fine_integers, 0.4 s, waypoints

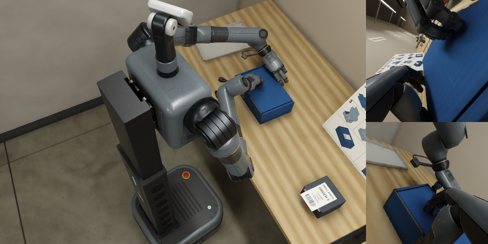R 483 59 891, 16 5 -99, 95 27 16, 59, tips 17 9 123, 27 83 125, 6 85 124, -16 85 121. L 661 48 863, 37 -31 -87, 20 95 -26, 70, tips 17 -3 124, 28 -91 125, 6 -90 124, -13 -40 67. Base. Camera -283 -660 2219, 27 47 -84, 83 -55 -5
48331,5894,89085,18359,24201,2031,5878,1694,887,12340,2683,8283,12489,560,8547,12437,-1600,8512,12139,66082,4843,86296,2004,26911,-4127,7033,1705,-349,12353,2759,-9097,12515,560,-8967,12428,-1311,-4023,6654,0,0,0

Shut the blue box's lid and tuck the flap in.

47672,3999,94137,18465,23530,2335,3325,1697,2345,12344,2651,7428,12429,560,7053,12445,-1479,7081,12143,66653,4935,92048,2044,26955,-3996,4436,1717,-1820,12356,2641,-7904,12413,560,-7466,12433,-1322,-4013,6623,-1,0,-4
